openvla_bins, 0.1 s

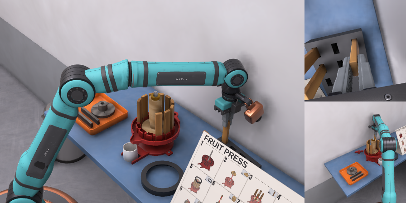R 288 82 1644, -1 81 59, 82 -33 46, 11. Camera 1165, 0 -81 -59

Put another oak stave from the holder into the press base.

125 113 117 128 128 128 0
